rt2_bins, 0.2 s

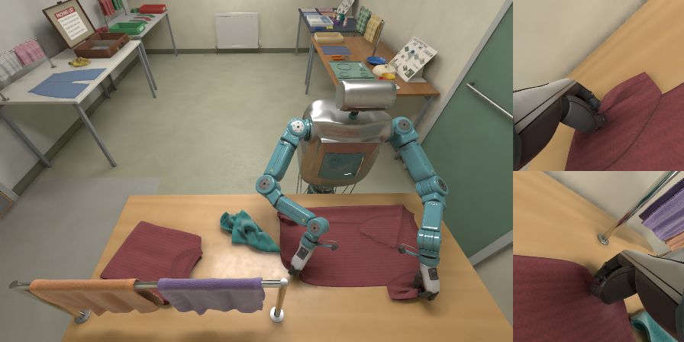R 617 -263 814, 1 0 -100, 71 -71 0, 0, tips 16 43 121, 21 57 124, 4 59 123. L 699 189 815, 1 -1 -100, -99 -14 -1, 1, tips 16 -42 122, 20 -58 124, 4 -57 124. Base. Camera 993 -434 1793, -70 0 -72, 1 100 -1

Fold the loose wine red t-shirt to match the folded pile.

0 128 128 128 128 128 128 255 128 129 128 128 128 128 128 127 128 127 128 128 128 128 128 255 128 128 128 128 128 128 128 128 128 128 128 128
